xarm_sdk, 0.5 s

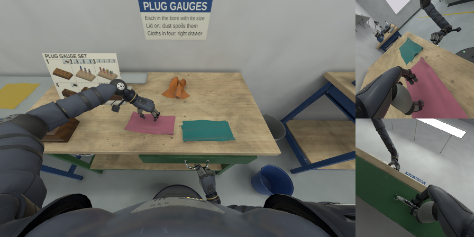R 290 -111 795, 89 28 -36, 34 11 93, 0, tips 17 43 123, 24 54 126, 7 46 121, -10 41 57, -22 41 52. L 515 160 952, -1 -1 -100, 11 99 -1, 49, tips 14 -15 124, 24 -79 125, 7 -79 125, -10 -40 66, -22 -39 59. Base. Head 0 54. Camera 124 0 1493, 58 0 -81, 0 -100 0
right.set_servo_cartesian([290.3, -111.4, 794.7, 111.0, 0.0, 107.5])
right.set_gripper_position(0)
right.move_thumb(16.9, 42.8, 123.0)
right.move_index(23.8, 53.6, 126.3)
right.move_middle(6.9, 45.7, 121.1)
right.move_ring(-10.3, 41.4, 56.8)
right.move_little(-21.6, 41.2, 51.7)
left.set_servo_cartesian([514.8, 159.6, 952.4, -179.3, -0.3, 173.6])
left.set_gripper_position(433)
left.move_thumb(14.5, -14.9, 124.0)
left.move_index(23.9, -78.7, 125.4)
left.move_middle(6.8, -79.0, 125.4)
left.move_ring(-9.6, -40.1, 66.2)
left.move_little(-21.7, -39.4, 59.2)
base.move(0.0, 0.0, 0.0)
head.move(0.1, 54.4)

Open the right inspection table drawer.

right.set_servo_cartesian([224.6, -110.0, 794.4, 111.0, 0.1, 107.6])
right.move_thumb(16.4, 66.8, 111.0)
right.move_index(19.5, 35.8, 118.6)
right.move_middle(5.6, 41.1, 117.9)
right.move_ring(-10.2, 42.4, 55.8)
right.move_little(-21.4, 41.7, 51.1)
left.set_servo_cartesian([513.9, 159.8, 952.8, -179.3, -0.3, 173.6])
left.set_gripper_position(434)
left.move_thumb(14.6, -14.7, 124.0)
left.move_index(23.9, -78.3, 125.4)
left.move_middle(6.7, -78.7, 125.4)
left.move_ring(-9.7, -40.4, 65.7)
left.move_little(-21.3, -39.7, 58.5)
base.move(0.3, 0.0, 0.0)
